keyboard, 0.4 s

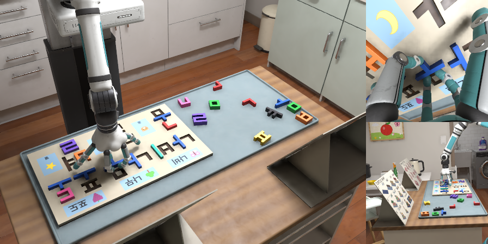R -211 864 820, 0 100 0, 54 0 -84, 33, tips 0 -25 146, 105 -34 135, 15 20 146, -14 20 146, -108 -35 133. Base. Camera 1698, 1 65 76, 100 -1 0

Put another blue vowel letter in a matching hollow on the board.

> d2 r19 w1 z29 thumb 0 -14 0 index 4 -2 -3 middle 8 11 0 ring -8 11 0 little -2 -1 -2
